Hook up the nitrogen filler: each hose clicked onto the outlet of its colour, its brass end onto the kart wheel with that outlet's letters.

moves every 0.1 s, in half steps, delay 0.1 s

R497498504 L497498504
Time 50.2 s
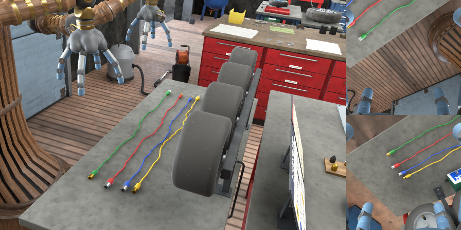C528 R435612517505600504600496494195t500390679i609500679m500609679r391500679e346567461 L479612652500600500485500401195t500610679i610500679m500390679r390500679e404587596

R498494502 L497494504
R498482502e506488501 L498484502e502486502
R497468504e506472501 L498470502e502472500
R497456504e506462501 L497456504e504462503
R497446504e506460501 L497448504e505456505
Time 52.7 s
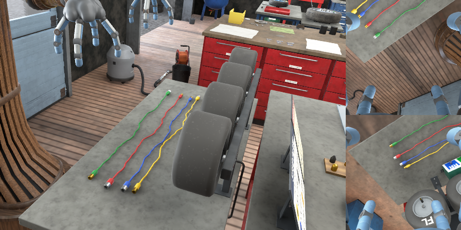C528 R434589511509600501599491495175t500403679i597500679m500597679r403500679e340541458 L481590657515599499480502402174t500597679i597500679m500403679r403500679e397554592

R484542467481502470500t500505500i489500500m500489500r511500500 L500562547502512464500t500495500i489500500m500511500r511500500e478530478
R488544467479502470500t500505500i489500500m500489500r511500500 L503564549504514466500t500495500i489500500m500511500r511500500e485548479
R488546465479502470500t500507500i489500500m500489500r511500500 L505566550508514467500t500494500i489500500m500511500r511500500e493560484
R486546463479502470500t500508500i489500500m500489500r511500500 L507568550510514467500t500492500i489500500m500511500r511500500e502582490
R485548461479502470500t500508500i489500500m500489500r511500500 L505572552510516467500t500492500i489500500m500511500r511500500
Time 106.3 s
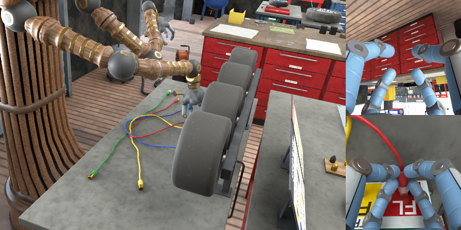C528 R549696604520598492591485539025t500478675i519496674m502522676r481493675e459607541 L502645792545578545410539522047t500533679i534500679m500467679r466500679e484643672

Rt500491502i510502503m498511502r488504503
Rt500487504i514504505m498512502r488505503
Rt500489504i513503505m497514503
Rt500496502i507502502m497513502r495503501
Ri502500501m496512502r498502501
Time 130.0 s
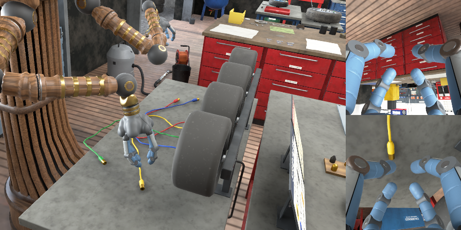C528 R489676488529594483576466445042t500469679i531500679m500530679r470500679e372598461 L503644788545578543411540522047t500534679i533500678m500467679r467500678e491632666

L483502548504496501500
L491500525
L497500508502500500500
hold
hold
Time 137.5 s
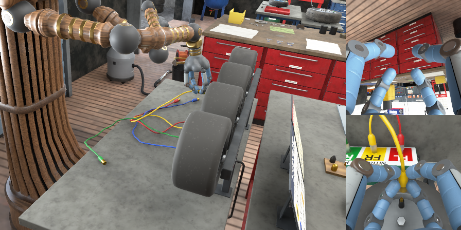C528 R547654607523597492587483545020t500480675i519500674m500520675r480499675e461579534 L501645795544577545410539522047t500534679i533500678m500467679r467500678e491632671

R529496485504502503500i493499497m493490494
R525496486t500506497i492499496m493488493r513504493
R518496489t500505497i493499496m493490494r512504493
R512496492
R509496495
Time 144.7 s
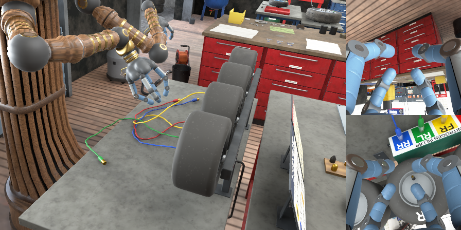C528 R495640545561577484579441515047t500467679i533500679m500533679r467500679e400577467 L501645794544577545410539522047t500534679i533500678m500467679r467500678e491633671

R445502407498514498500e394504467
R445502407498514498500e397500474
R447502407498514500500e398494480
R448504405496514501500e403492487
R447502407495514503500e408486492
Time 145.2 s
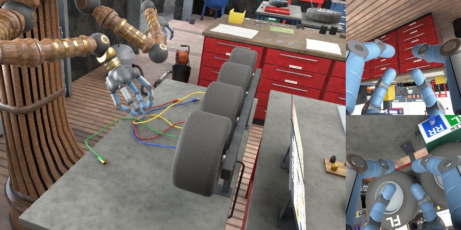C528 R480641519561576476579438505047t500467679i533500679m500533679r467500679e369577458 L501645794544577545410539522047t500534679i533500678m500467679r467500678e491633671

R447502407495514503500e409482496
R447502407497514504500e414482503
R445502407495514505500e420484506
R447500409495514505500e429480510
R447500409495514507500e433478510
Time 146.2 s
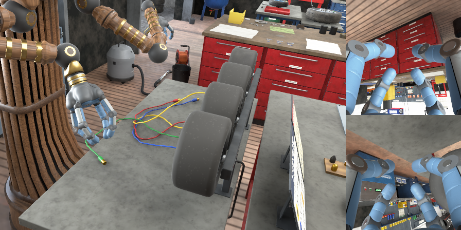C528 R450643465544578455584447489047t500467679i533500679m500533679r467500679e323565462 L501645794544577545410539522047t500534679i533500678m500467679r467500678e491632671

R469500446497506506500e480486509
R475500459497504504500
R486496477
hold
hold
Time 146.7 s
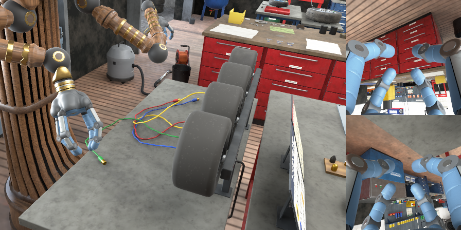C528 R444644453539578452585449487047t500467679i533500679m500533679r467500679e318563464 L501645794544577545410539522047t500534679i533500678m500467679r467500678e491632671

hold
hold
B500499500
B500493500
B499481500
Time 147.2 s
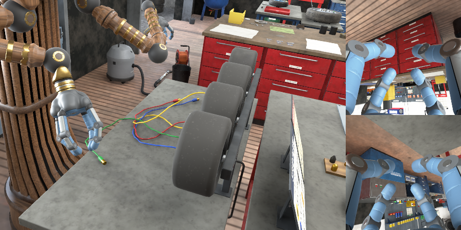C528 R444644453539578451585449487047t500467679i533500679m500533679r467500679e317563463 L501645794544577545410539522047t500534679i533500678m500467679r467500678e491632670

B498468499
B497456499
R492504490 B497448498
B497444498
B497444499
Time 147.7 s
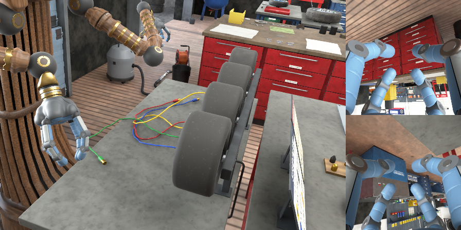C528 R436644436538578451585449486047t500467679i533500679m500533679r467500679e310563447 L494645777545577545410539522047t500534679i533500678m500467679r467500678e484632653

B497448499
R501496506 B498455499
B498464499
B499475499
B499489499
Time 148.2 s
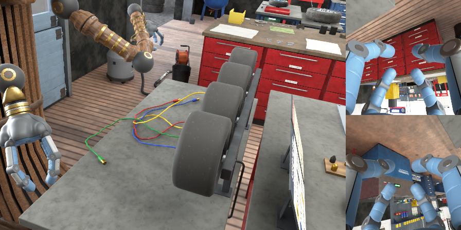C528 R424644410539578451585449486047t500467679i533500679m500533679r467500679e299563423 L484644751545577545411539522047t500534679i533500678m500467679r467500678e474632628

hold
hold
hold
hold
hold
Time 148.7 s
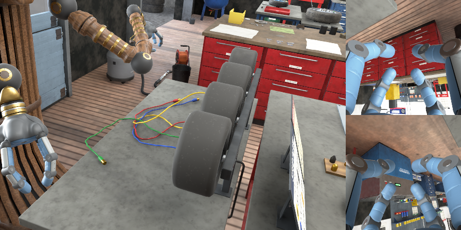C528 R424643409538578451585449486047t500467679i533500679m500533679r467500679e298563420 L484646749545578545411539522047t500534679i533500678m500467679r467500678e473632625

hold
hold
hold
L509502485
L521500463
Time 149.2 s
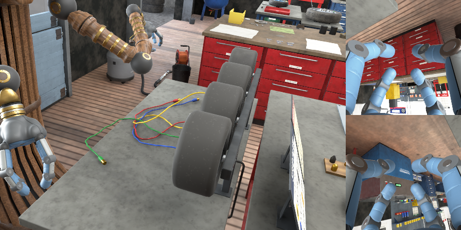C528 R423644408538578451585449486047t500467679i533500679m500533679r467500679e297563420 L483645748545577545411539523047t500534679i533500678m500467679r467500678e473632625

L531498442499502496500
L537500427498502489500t500497500i498500500m500502500r502500500e481500422
L543500418496504487500t500496498i495500498m500505498r505500498e477494411
L546500413494504489500t500486494i480500491m500521491r520500491e475490412
L548502411489504492500t500499499i498500499m500502499r502500499e476486419
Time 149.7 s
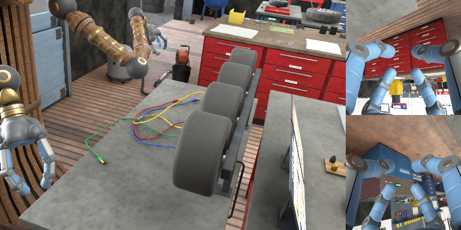C528 R423644408538578451585449486047t500467679i533500679m500533679r467500679e297563420 L493645731550575543414545524043t500532678i532500678m500469678r468500678e468633607

L550506411487506496500t500491496i487500494m500513493r512500494e478482427
L550510411484506501500t500506504i510500505m500490505r490500505e481476436
L548518413479506504500t500498500i496500499m500504499r504500499e486472443
L547530417476506508500t500507503i510500505m500489505r490500505e490470454
L547540421475506514500t500504502r494500503e494472464
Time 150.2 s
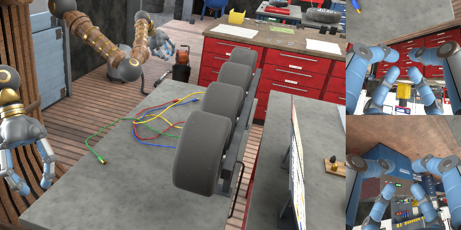C528 R423644408538578451585449486047t500467679i533500679m500533679r467500679e297563420 L507647706554578531416550521031t500527677i524500676m500476676r475500676e462628587

L546552425473506517500e500474476
L543560432472504519500e504476487
L536564444474504522500e509482497
L529564452476504520500e511488506
L523560463481504517500e510492510
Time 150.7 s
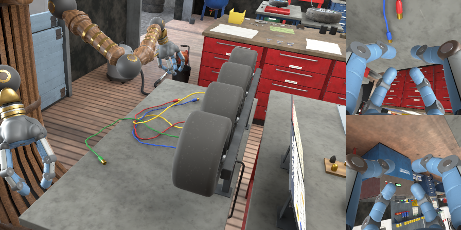C528 R423644408538578451585449486047t500467679i533500679m500533679r467500679e297563420 L519664683539592507408538513042t500531679i530500678m500469678r470500679e463621582

L517550473485504514500
L511540482490502508500
L506532487
L501516492
hold
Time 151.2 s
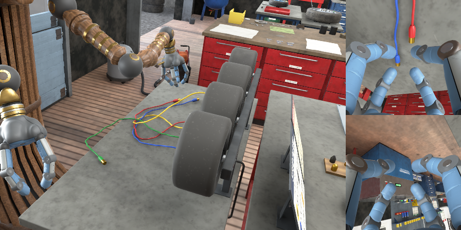C528 R423644408538578451585449486047t500467679i533500679m500533679r467500679e297563420 L523676676530595497406531512042t500531679i530500678m500469678r470500679e462622583

L499498504
hold
hold
hold
L496524499505500505500
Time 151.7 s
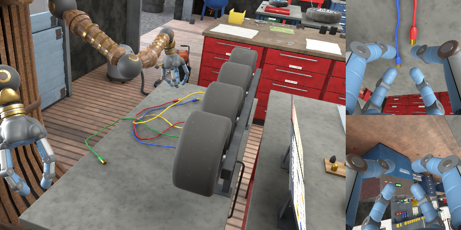C528 R423644408538578451585449486047t500467679i533500679m500533679r467500679e297563420 L523676676531595497406531512042t500531679i530500678m500469678r470500679e463622583

L494550497510498510500
L494568497516498513500e463540481
L494574497520498516500e459542480
L498570500516498513500e465540490
L504558503511498508500e476534500
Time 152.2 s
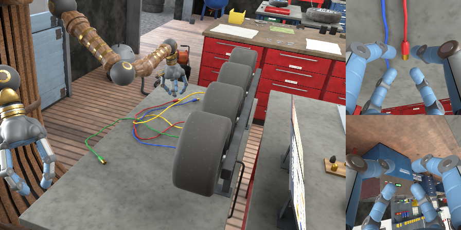C528 R423644408538578451585449486047t500467679i533500679m500533679r467500679e297563420 L521693675519598511402518513042t500531679i530500679m500469678r470500679e454632580

L505546505e487522504
L503536507502500500500e493516505
L501528506e495512505
L500524502
L500520500t500499501i498500501m500501501r502500501
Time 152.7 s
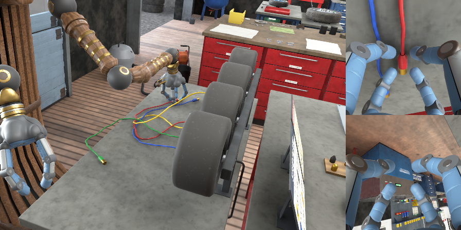C528 R423644408539578451585449486047t500467679i533500679m500533679r467500679e297563420 L522702676517598514402515513039t500528677i530499678m500469678r470500679e452636581

Lt500499501i497501501m500504500r504500500
Lt500501501i499501500m500504499r504500499
Lt500494498i489501495m500515493r515500493
Lt500488494i480501489m500523487r523500487
Lt500487494i479501488m500523487r524500486
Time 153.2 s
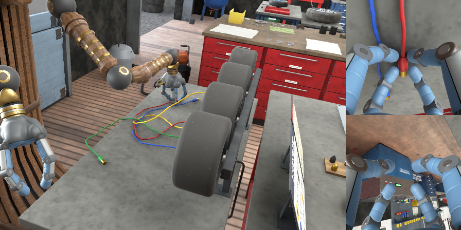C528 R423644408538578451585449486047t500467679i533500679m500533679r467500679e298563420 L522703676517598514402515513020t500519674i520499674m501479675r480501675e452637581

Lt500492496i484501491m499517490r517499490
Lm498517490r518499490
Li484501491m498518490
hold
hold
L500490502
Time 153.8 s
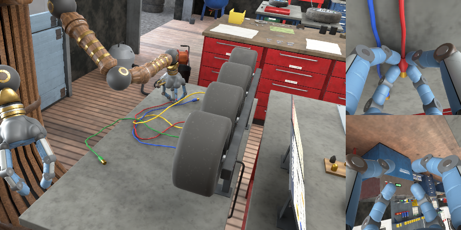C528 R423644408538578451585449486047t500467679i533500679m500533679r467500679e298563420 L522703676518597514402516513019t500518674i519499674m501480675r480501675e451637581

L500470502
L498442502496502497500t500494497i488501493m498514492r515498491
L495422495495504495500t500497499i492501496m498510495r510498494e518464489
L494408487494506491500t500496498i491501495m498511494r512497493e518454481
L492400478492510488500t500493496i488501493m498513492r514497491e516454480
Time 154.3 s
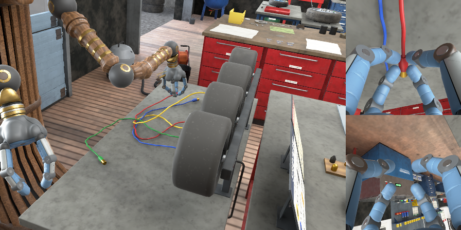C528 R423644408538578451585449486047t500467679i533500679m500533679r467500679e297563420 L522687674522597510403520516020t500520675i519500674m501480675r480501675e455630578

L489402470490512488500t500491495i485501492m498516491r517497490e512454480
L488404463490512490500t500490495i484501491m498517490r518497489e509454475
L486408455490512490500t500491495e501456470
L483412446492512490500e494458464
L481420436492512488500e489436449
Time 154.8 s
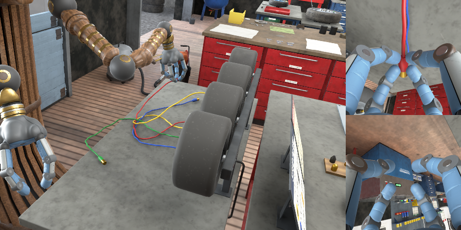C528 R423644408538578451585449486047t500467679i533500679m500533679r467500679e297563420 L519660662533594499408532524019t500519674i519499674m501480675r480501675e455618570

L478428427492514488500m497517489e481420438
L476436420494514491500e469414434
L474446416494514491500e456418429
L473460410494514491500e441448433
L472468406495514491500e426476436
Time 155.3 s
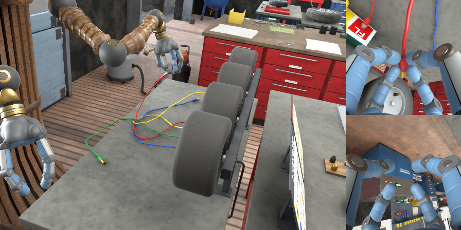C528 R423644408538578451585449486047t500467679i533500679m500533679r467500679e297563420 L513645642542590490416543532019t500519674i519499674m501480675r480501675e448600556

L472476404497514491500e416490438
L471484401497514491500t500493496i488501493m497514491r515497491e407496441
L471492401497514491500t500496498i492501496m497510494r510497494e400504446
L471494401497514491500e395506451
L471498401499514494500m496510494e392506456
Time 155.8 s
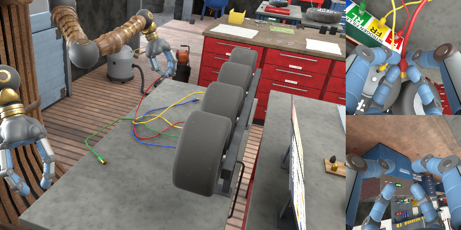C528 R423644408538578451585449486047t500467679i533500679m500533679r467500679e298563420 L505640611548586482426551543020t500519674i519499675m501480675r480501675e418598536

L471498401499512494500e389506464
L469498401501512496500e387510472
L469498401503514496500e386510478
L471498401503514496500e387508482
L471496401503514496500e392506489
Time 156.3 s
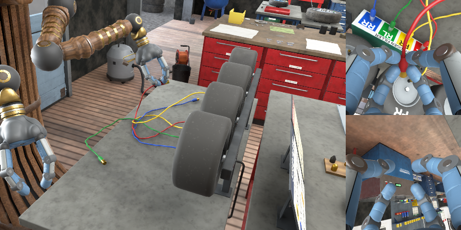C528 R423644408538578451585449486047t500467679i533500679m500533679r467500679e298563420 L498640585550584478433553552020t500519675i519499675m501480675r480501675e394600530

L471496399504514499500e402528501
L471496399506514499500
L471498401506512499500
L471496401506512501500r510497494e428506507
L471496399508514503500e436494505
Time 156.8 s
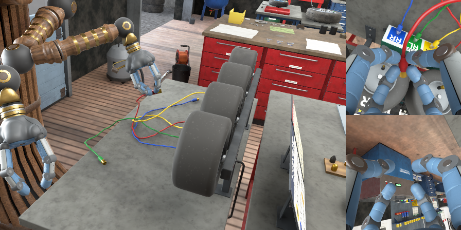C528 R423644408538578451585449486047t500467679i533500679m500533679r467500679e298563420 L490639557548585477441551563020t500519675i519499675m501480675r480501675e367605530

L471496399508512503500e446494507
L473496400508512503500
L473496400508512503500e475532514
L475498400509512506500
L479504401509512508500t500494497i490501495m496511494r511496494
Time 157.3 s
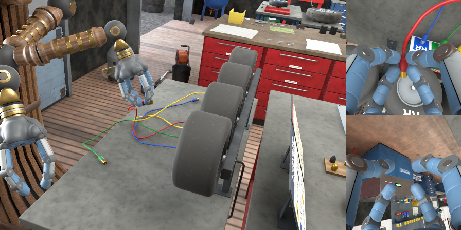C528 R423644408538578451585449486047t500467679i533500679m500533679r467500679e298563420 L482639526542589481447541574020t500519675i519499675m501480675r480501675e354609533

L484506398509512508500t500495497i491501495m496510495r510496495
L488510396509512508500e514484492
L496516398507510507500e522480490
L505522401507510507500t500494497i489502494m495513493r513497493e539482489
L521530406508510510500t500492495i486502492m495515491r515497491e561484487
